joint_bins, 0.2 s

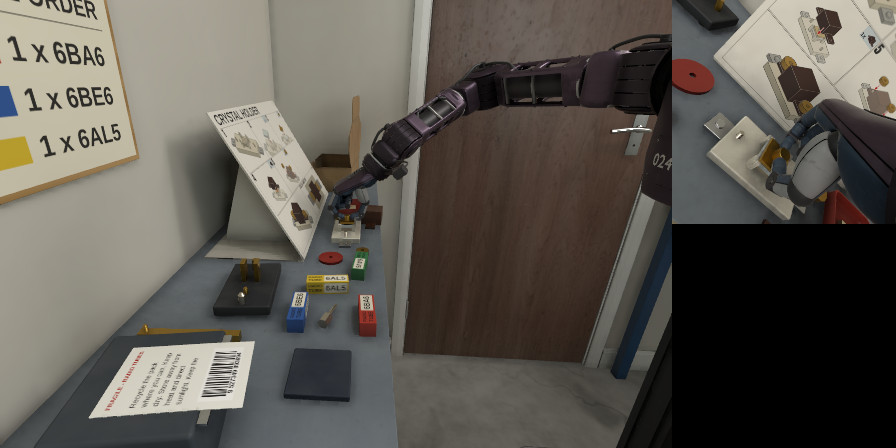R joints 89 61 -111 103 44 -42 62, 546 -262 32, 8 -2 -100, 99 8 8, 4, tips 15 26 90, 15 48 92, 6 38 55, -8 35 49, -18 34 44. Torso joints 664. Base. Camera 511 456 310, 7 -93 -37, -100 -8 0

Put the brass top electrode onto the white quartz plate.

129 128 128 129 129 127 127 0 128 129 127 128 128 128 128 128 128 128 128 128 128 128 127 128 128 128 128
